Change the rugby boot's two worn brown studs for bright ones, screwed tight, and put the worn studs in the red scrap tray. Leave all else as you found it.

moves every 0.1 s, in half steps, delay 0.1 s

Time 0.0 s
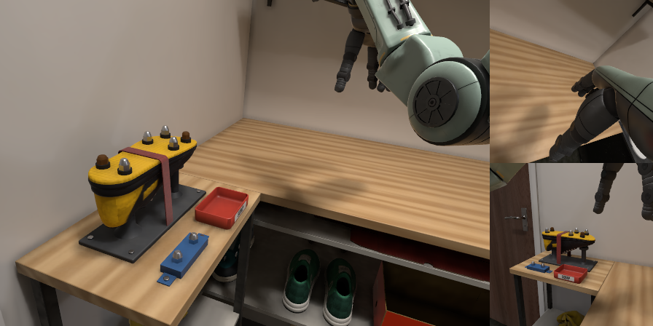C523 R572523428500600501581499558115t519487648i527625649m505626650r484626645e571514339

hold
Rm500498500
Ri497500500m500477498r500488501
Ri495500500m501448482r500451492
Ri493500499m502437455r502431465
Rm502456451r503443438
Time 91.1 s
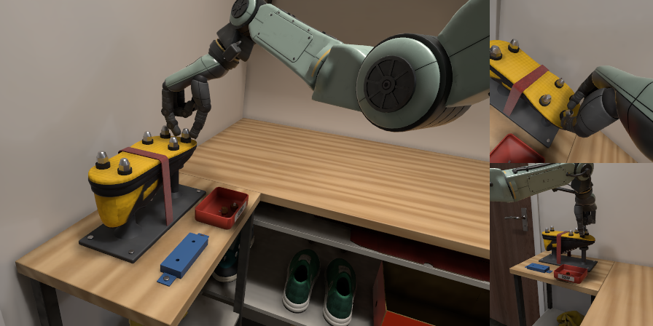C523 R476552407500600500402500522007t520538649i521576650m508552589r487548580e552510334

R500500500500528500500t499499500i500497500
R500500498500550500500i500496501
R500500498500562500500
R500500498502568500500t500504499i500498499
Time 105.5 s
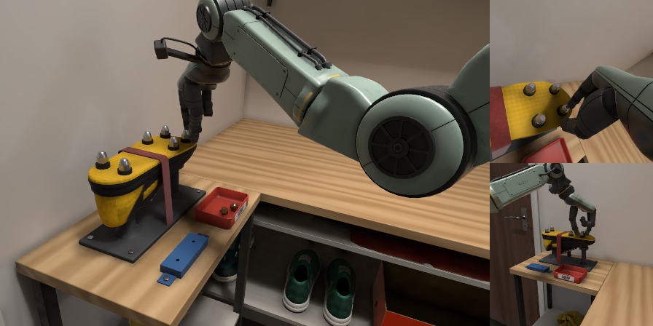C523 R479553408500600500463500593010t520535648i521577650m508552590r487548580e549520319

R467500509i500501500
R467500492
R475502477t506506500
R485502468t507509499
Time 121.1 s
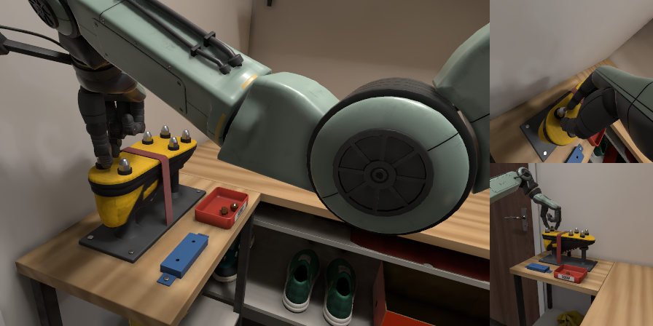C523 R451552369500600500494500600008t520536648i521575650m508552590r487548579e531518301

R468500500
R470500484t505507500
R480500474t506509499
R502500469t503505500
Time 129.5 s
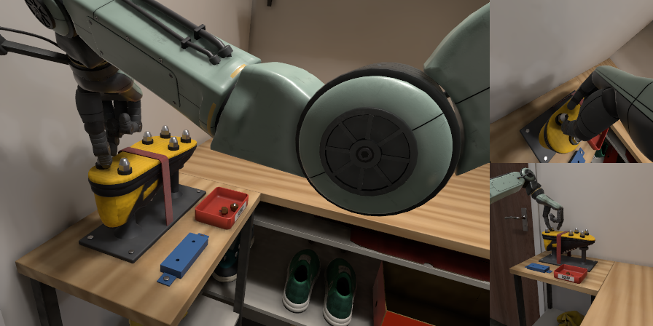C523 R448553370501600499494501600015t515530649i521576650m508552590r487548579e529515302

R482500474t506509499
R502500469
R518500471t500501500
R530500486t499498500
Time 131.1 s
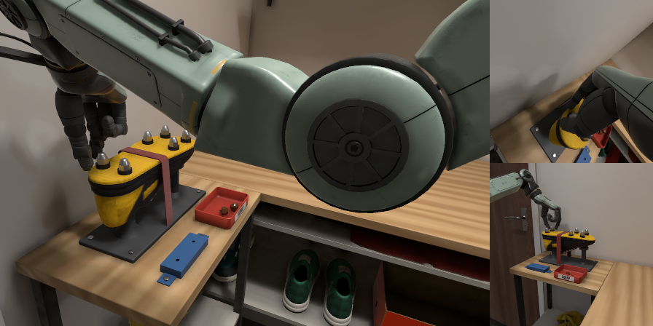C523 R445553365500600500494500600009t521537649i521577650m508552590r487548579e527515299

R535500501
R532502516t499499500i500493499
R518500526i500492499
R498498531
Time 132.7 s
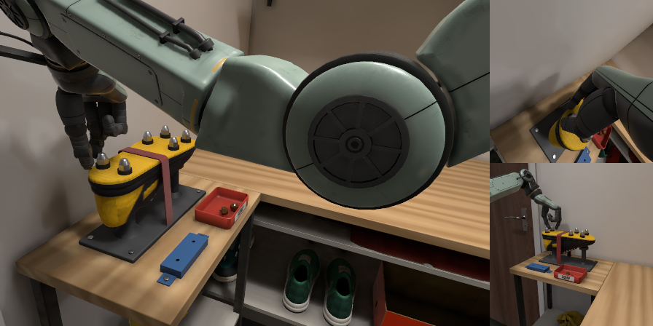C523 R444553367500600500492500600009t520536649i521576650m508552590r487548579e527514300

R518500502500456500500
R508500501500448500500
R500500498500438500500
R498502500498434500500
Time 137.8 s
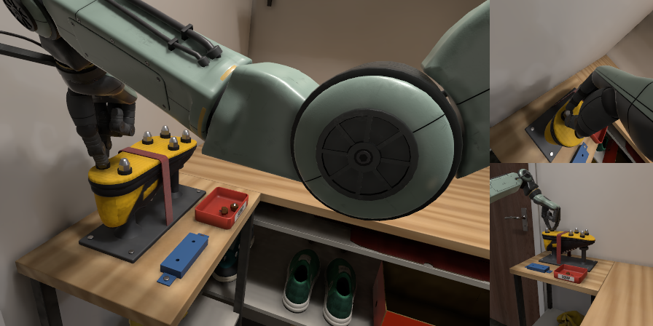C523 R448553367499600500499500600000t513542648i523570650m508554576r486551567e528516300

R502502502500500500500t500500499
R502502502500498500500t501500500i499501500
R502498500t501499500i500502500
R500486500500502500500t502495500i499506499m500499503r500499502
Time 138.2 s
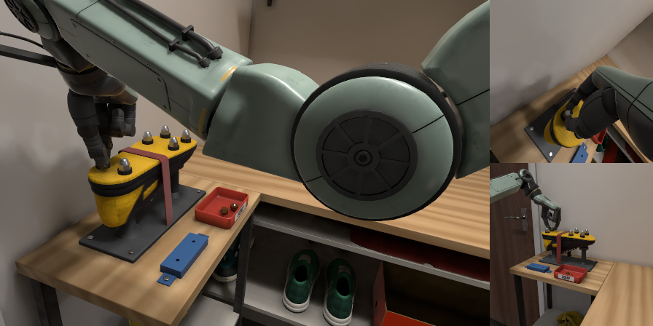C523 R448553367500600500498500600004t513539647i523572650m508554576r486551567e528516300

R498472500500504500500t505490500i498510499m500499507r500498506
R502450498t505491501i498509500m500498509r500499506
R508434497m500500507r500499507
R517438494505492505500t502499501m499500506r500499506
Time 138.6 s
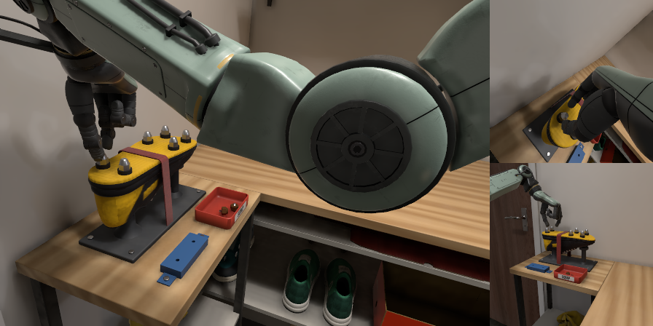C523 R448547367500600500500500600016t517531648i521581650m508552583r487550572e527514301

R525452489512480511500i499500500m499500503r500499505
R530464486516472512500m500500503
R534470485520468515500r500500502
R538474485521466517500
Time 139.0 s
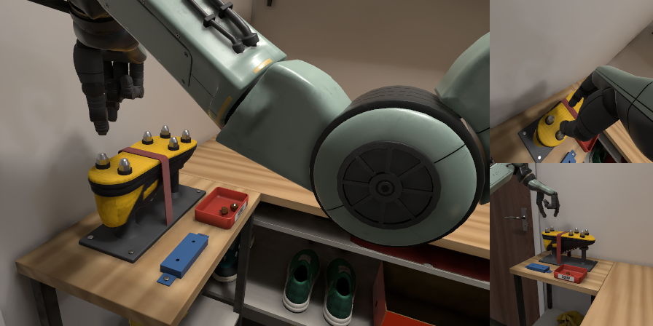C523 R453535365493599508487492599018t519530649i520583650m508552588r487548579e534521298

R544472484523464517500
R546472484523464517500
R540476484518468516500
R529482490514476512500
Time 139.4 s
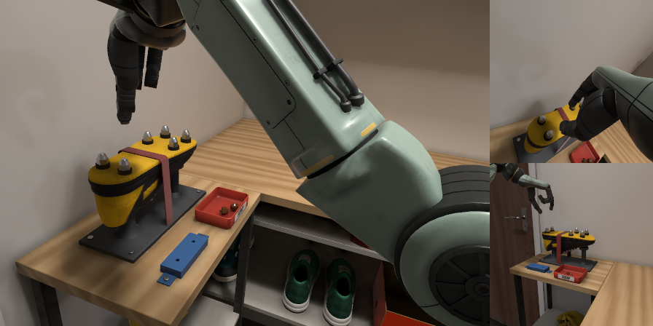C523 R461529362476595520464472589018t519530649i520583650m508552589r487549580e551534292

R513492494507488507500
hold
hold
hold
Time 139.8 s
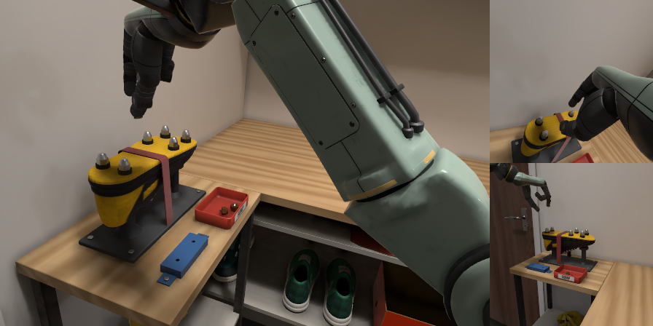C523 R465526361468592523456464582018t519530649i520583650m508552589r487549580e558538290

hold
hold
hold
hold
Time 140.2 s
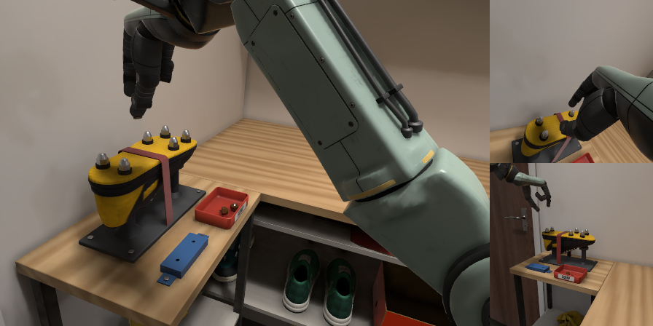C523 R465526361468592523456464583018t519530649i520583650m508552589r487549580e558538290

hold
hold
hold
hold
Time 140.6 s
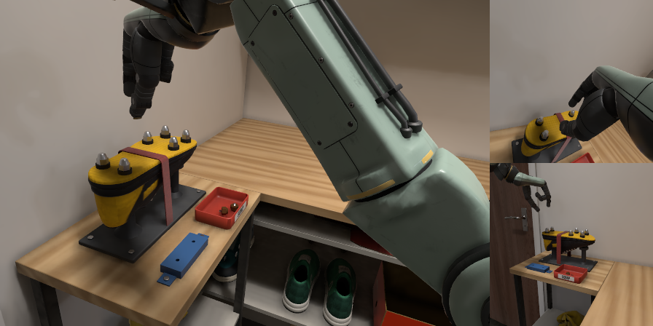C523 R465526361468592523456464583018t519530649i520583650m508552589r487549580e558538290

hold
hold
hold
hold
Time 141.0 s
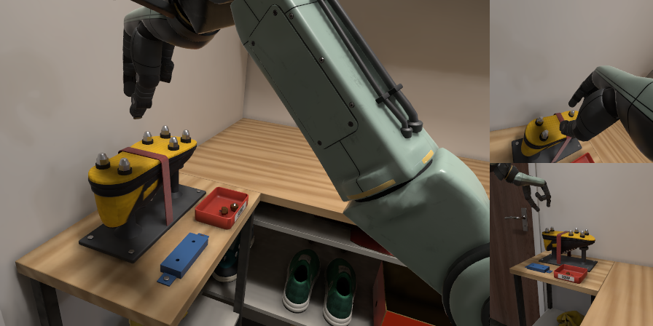C523 R465526361468592523456464583018t519530649i520583650m508552589r487549580e558538290

done
